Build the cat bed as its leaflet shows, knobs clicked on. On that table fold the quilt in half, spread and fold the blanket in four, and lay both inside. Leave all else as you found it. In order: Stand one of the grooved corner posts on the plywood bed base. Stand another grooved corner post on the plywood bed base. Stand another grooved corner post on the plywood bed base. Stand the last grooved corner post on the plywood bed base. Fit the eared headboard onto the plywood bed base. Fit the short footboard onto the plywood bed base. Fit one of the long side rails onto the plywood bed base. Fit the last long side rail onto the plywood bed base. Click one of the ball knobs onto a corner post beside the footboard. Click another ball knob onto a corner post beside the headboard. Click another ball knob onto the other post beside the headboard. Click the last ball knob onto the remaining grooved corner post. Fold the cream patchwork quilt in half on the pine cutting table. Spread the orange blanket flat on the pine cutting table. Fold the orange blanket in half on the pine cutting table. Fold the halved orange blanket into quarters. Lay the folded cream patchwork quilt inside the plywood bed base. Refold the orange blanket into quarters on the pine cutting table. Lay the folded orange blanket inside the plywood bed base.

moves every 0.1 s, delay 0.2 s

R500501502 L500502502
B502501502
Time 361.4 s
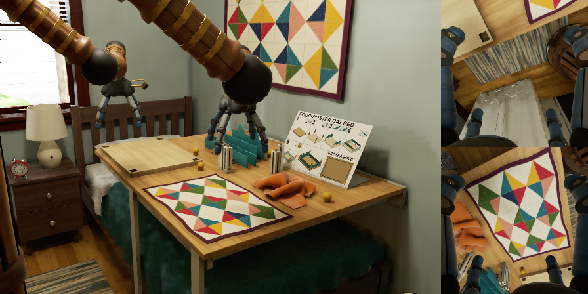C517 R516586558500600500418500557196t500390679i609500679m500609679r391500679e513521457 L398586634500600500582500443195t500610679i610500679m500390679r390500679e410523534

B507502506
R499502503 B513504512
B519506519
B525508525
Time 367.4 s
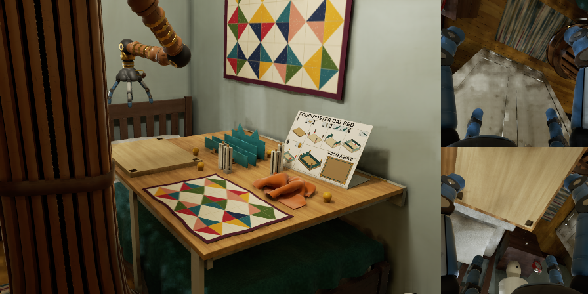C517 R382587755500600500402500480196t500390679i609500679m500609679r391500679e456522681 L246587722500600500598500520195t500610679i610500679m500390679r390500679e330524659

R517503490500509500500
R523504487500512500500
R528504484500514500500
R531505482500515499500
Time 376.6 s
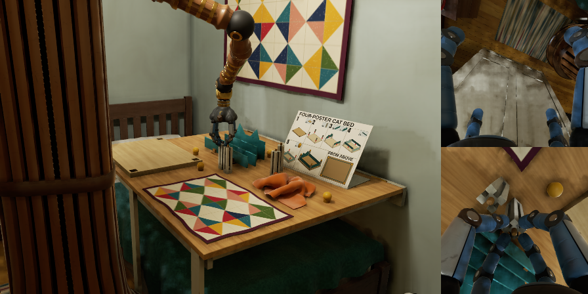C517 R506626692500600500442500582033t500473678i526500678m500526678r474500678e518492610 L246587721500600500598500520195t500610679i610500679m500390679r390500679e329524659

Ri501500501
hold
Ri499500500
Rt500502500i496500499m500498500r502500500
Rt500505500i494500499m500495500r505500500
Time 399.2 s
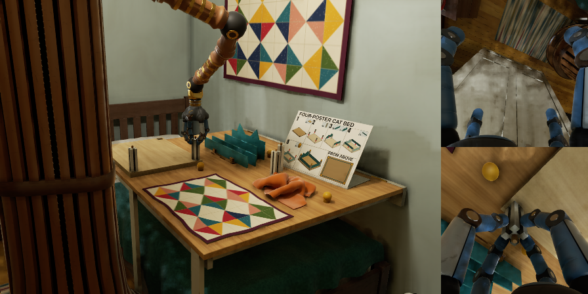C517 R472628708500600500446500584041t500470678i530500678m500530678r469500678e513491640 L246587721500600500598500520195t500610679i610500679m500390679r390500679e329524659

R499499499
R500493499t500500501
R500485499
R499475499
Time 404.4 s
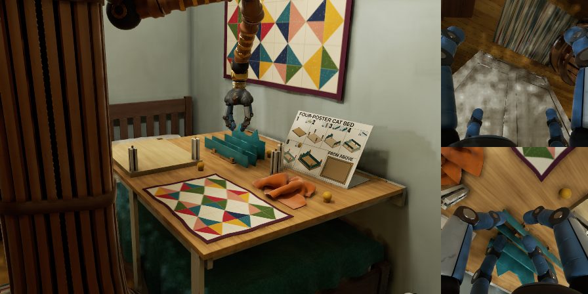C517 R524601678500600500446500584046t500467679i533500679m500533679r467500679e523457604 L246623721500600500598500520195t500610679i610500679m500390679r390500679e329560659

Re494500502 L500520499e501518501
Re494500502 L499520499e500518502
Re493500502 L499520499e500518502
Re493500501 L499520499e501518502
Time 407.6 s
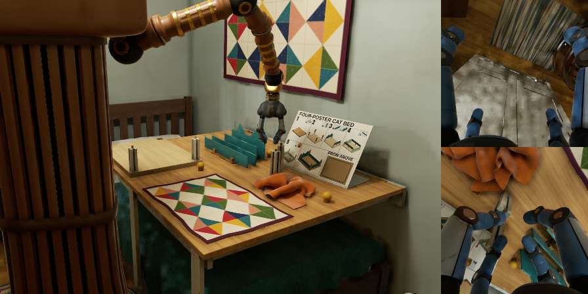C517 R563613665499600500440500580046t500467679i533500679m500533679r467500679e519472603 L246649721500600500598500520195t500610679i610500679m500390679r390500679e329586660

R506502497e501503502
Re500500502
hold
hold
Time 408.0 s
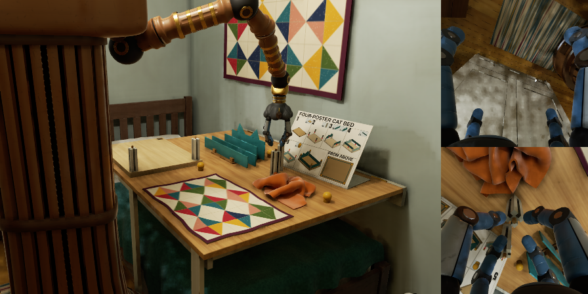C517 R567615663500600500440500580046t500467679i533500679m500533679r467500679e520473603 L246649721500600500598500520195t500610679i610500679m500390679r390500679e329586660

R500505499
R500510499501499500500
R499515499
R499519498e504512507
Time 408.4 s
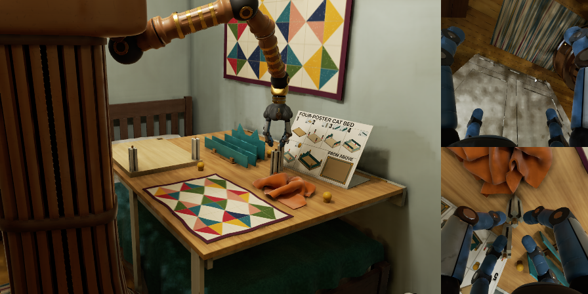C517 R567617663500600500439500579046t500467679i533500679m500533679r467500679e520475603 L246649721500600500598500520195t500610679i610500679m500390679r390500679e329586660

R499521499
R499520500
R499516499
R500511498
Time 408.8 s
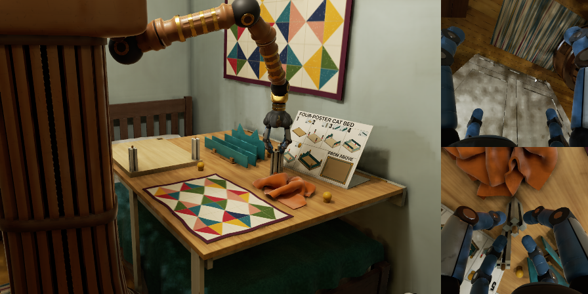C517 R567625664500600500439500579046t500467679i533500679m500533679r467500679e522481605 L246649721500600500598500520195t500610679i610500679m500390679r390500679e329586660

R499506498
hold
hold
hold
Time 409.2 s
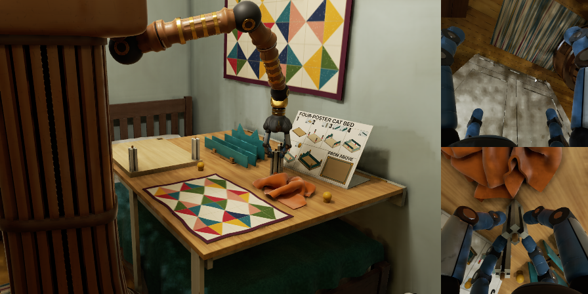C517 R567628663500600500439500579046t500467679i533500679m500533679r467500679e523484605 L246649721500600500598500520195t500610679i610500679m500390679r390500679e329586660

hold
Rt500506500i494500500m500496501r506500500
hold
Rt500506500i494500500m500495500r506500500
Rt500506499i493500499m500493499r506500499
Rt500506499i494500499m500494499r506500499
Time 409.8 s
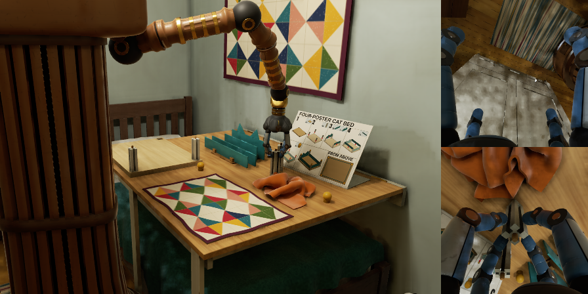C517 R567628663500600500439500579039t500472679i530500680m500530680r471500679e523484605 L246649721500600500598500520195t500610679i610500679m500390679r390500679e329586660

Rt500505500i494500500m500494500r506500500
Rt500499500i499500500m500499500r501500500
Rt500508496i486499493m500487493r513500493
Rt500518489i473500483m500474484r526500484
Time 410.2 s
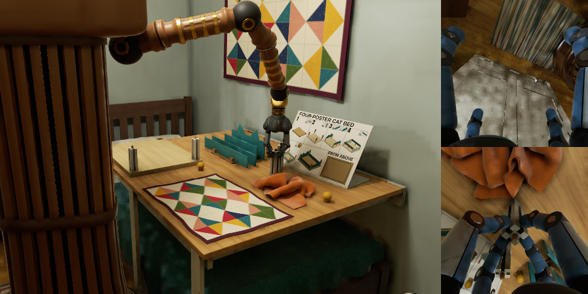C517 R567628663500600500439500579028t500477679i524500680m500525680r476500680e523484605 L246649721500600500598500520195t500610679i610500679m500390679r390500679e329586660

Rt500524485i465500476m500466477r534500476
Rr533500477
Ri467500478m500468479r532500478
hold
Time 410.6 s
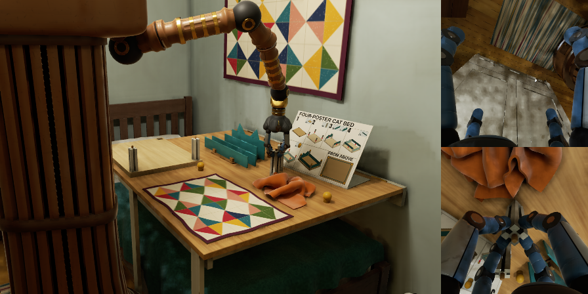C517 R567629663500600500439500579024t500479678i522500678m500522678r478500678e523484605 L246649721500600500598500520195t500610679i610500679m500390679r390500679e329586660

hold
R499492499
R499484499e496486500
R497474498e494479499
R492467499e492474496
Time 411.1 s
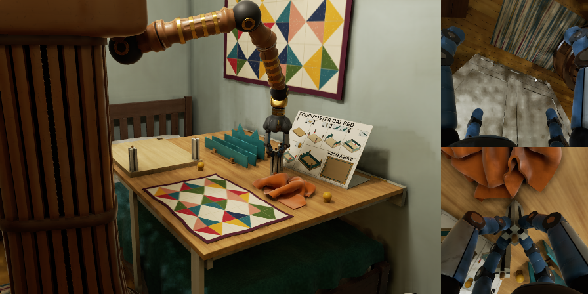C517 R567626664500600500439500579024t500479677i522501678m500522678r478500678e522481605 L246649721500600500598500520195t500610679i610500679m500390679r390500679e329586660

R477470500e489469497
R461478501500501500500e487467502
R452487501e488473502
R450493501500501501500e491480501
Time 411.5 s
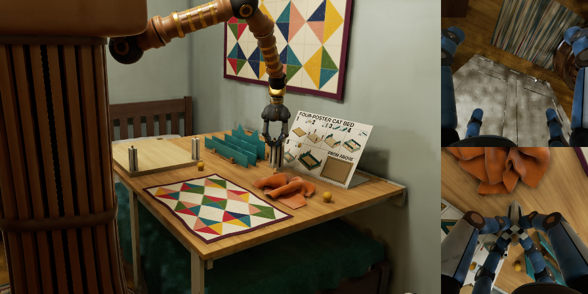C517 R560614664501600500439500579024t500479677i522501678m500522678r478500678e517467604 L246649721500600500598500520195t500610679i610500679m500390679r390500679e329586660

R450498501500501501500e493486500
R450498501500501501500e494489501
R449498500500502501500e494489501
R449498501e495491501
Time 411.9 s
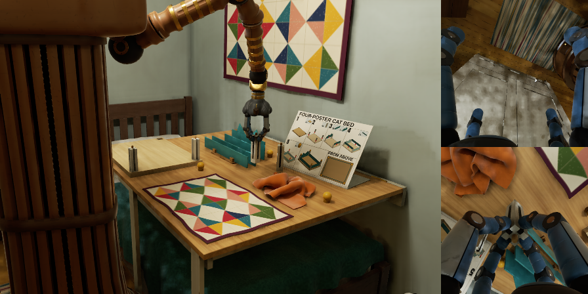C517 R538611665501600500441500580024t500479677i522501678m500522678r478500678e513459605 L246649721500600500598500520195t500610679i610500679m500390679r390500679e329586660

R449498502500501500500e497495500
R449498503e499498500
R449499505500501501500e501503504
R450500506e506511500
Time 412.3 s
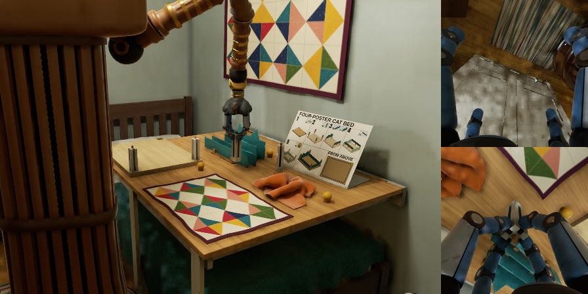C517 R516610667501600500442500582024t500479677i522501678m500522678r478500678e511455606 L246649721500600500598500520195t500610679i610500679m500390679r390500679e329586660

R451501508500501501500i467499478r532499479e510519499
R451501510e511523503
R450501511500501501500e510523510
R450500512e506516522
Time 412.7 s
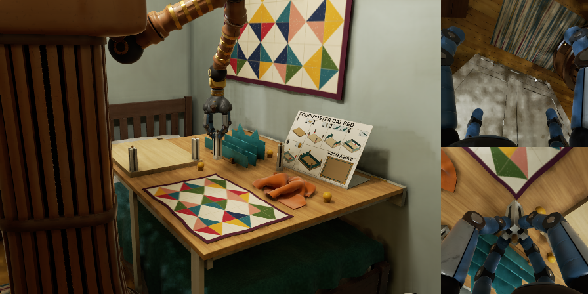C517 R494609671501600500444500583024t500479677i522500678m500522678r478500678e515462606 L246649721500600500598500520195t500610679i610500679m500390679r390500679e329586660

R450500512500501500500e502510532
R450501512e502512534
R451501511500501501500e506526527
R451500510e505528529
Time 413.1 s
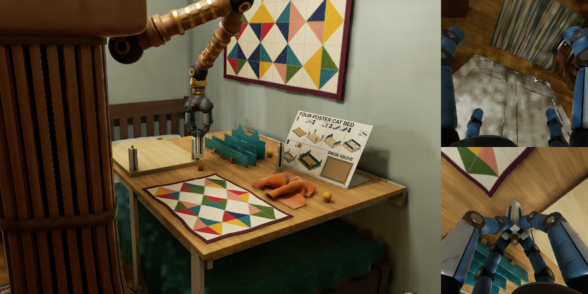C517 R472609678501600500445501583024t500479678i522500678m500522678r478500678e517470619 L246649721500600500598500520195t500610679i610500679m500390679r390500679e329586660

R451501510e498521540
R451501512e493516547
R452501516500501500500e489515551
R453501518e484514553
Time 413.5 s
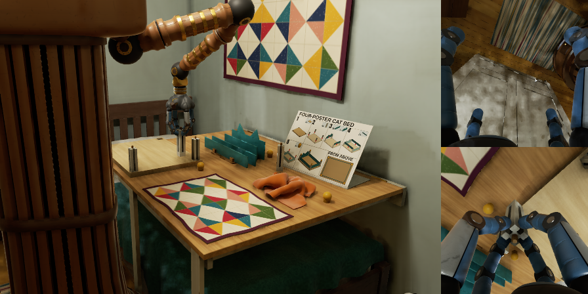C517 R454609683500600500446500584024t500479678i522500678m500522678r478500678e519479630 L246649721500600500598500520195t500610679i610500679m500390679r390500679e329587659

R454501521e480514552
R456501523e478513549
R457501525e475512547
R458501527501500501500e473511544
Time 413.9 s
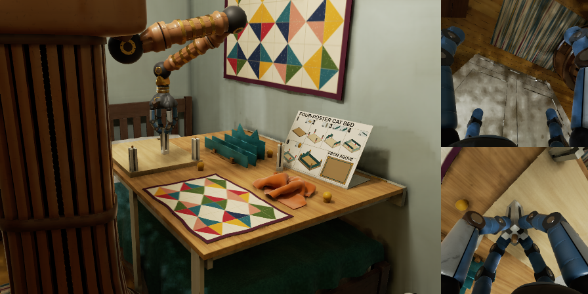C517 R431610694501600499446501584024t500479678i522500678m500522678r478500678e510488659 L246649721500600500598500520195t500610679i610500679m500390679r390500679e329586659

R458501527
R459501527
R458501528m500469480r532498479
R459501528e464507536
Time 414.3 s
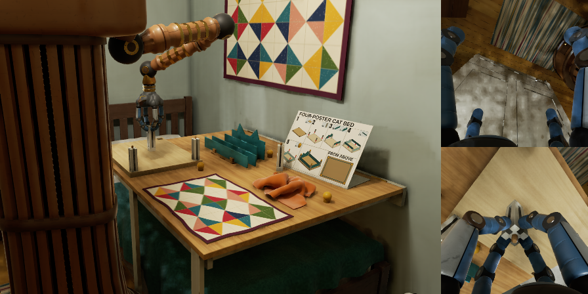C517 R413610706500600500446500584024t500479678i522500678m500522678r478500678e498494679 L246649721500600500598500520195t500610679i610500679m500390679r390500679e330586659

R459501527
R458501527
R458501527
R459501527e460508527
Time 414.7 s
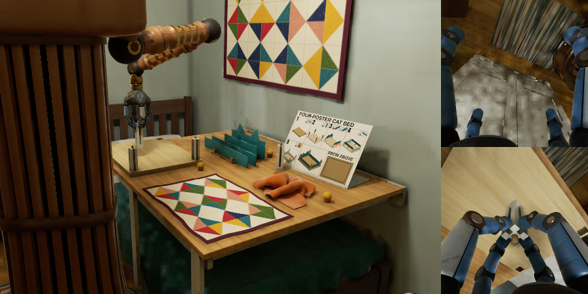C517 R395611720500600499446500584024t500479678i522500678m500522678r478500678e483498694 L246649721500600500598500520195t500610679i610500679m500390679r390500679e330586659

R459501528e459507525
R459501527e460507522
R459501527
R459501527
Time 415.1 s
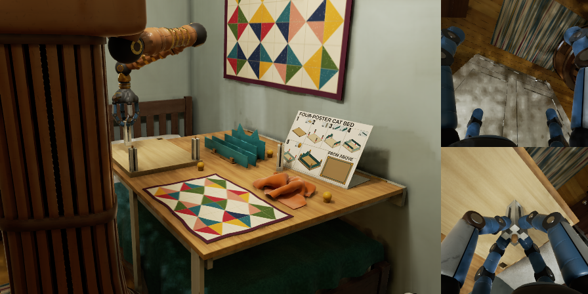C517 R377611733500600499446501584024t500479678i522500678m500522678r478500678e466502706 L246649721500600500598500520195t500610679i610500679m500390679r390500679e330587659

R459501528
R459501527e456507515
R459502527
R460504527
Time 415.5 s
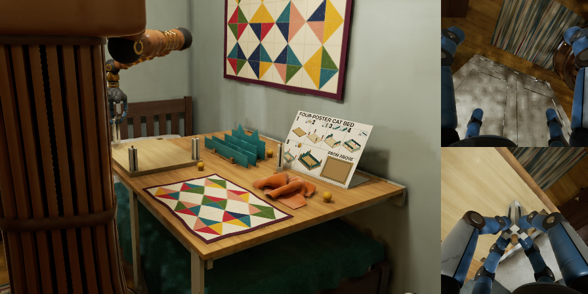C517 R359612747500600499446501584024t500479678i522500678m500522678r478500678e448507713 L246649721500600500598500520195t500610679i610500679m500390679r390500679e330587659

R467512521
R477520514
R489521506e481513503
R498517501e492508501
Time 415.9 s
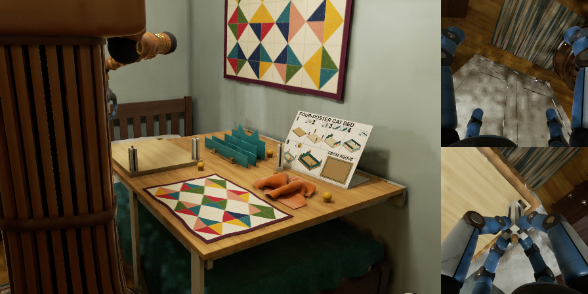C517 R343616758500600499446501584024t500479678i522500678m500522678r478500678e432514717 L246649721500600500598500520195t500610679i610500679m500390679r390500679e330587659

R501509499e498504500
hold
R501501498
hold
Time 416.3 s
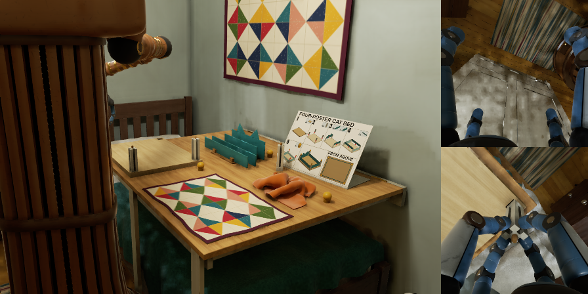C517 R341622759500600500446500584024t500479678i522500678m500522678r478500678e430515717 L246649721500600500598500520195t500610679i610500679m500390679r390500679e330586659

hold
hold
R501501499500500499500
R501501500
R501501500
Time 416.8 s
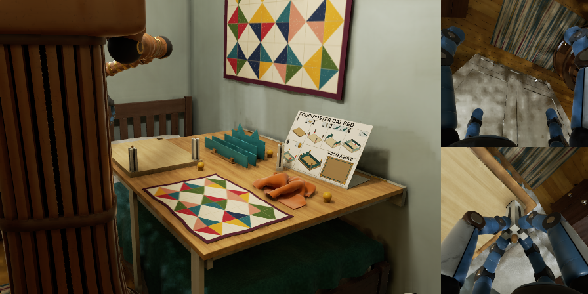C517 R342622759500600500446500584024t500479678i522500678m500522678r478500678e430516717 L246649721500600500598500520195t500610679i610500679m500390679r390500679e330587659

R501501500
Ri467498477r532497478
hold
hold
